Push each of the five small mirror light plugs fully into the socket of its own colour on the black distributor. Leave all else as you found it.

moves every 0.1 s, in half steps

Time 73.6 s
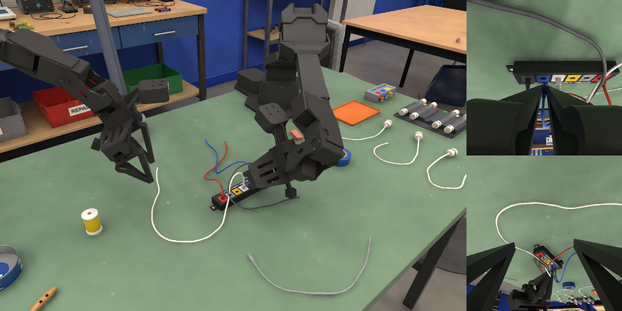C533 R463593382546588506486500599066 L511608395456569557422502437005

L496496501
L494496499
L496494498
L496496498
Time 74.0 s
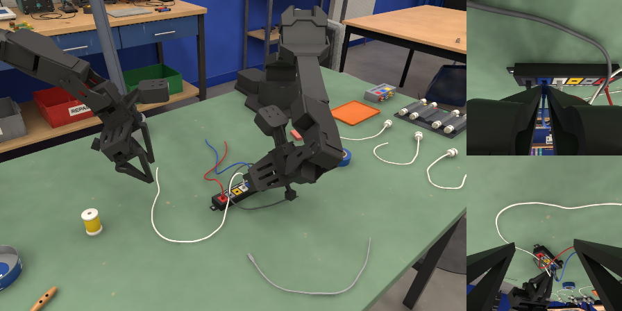C533 R463593382547588506486500599066 L511609395456569558422503437005

hold
L496488501494502502500
L494478502491502502500
L495476504
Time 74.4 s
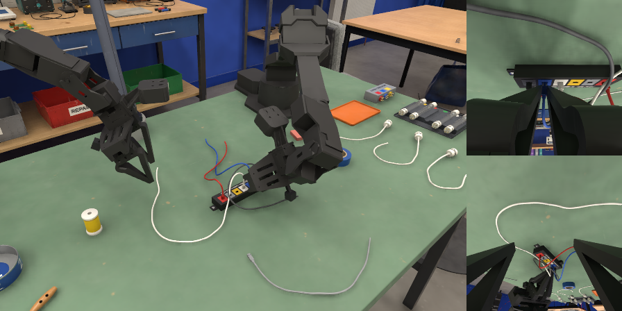C533 R463593382547588506486500599066 L511610395456569558422503437005

L498476504494502499500
L503484500504500499500
L508490497513498498500
L508496494520496497500
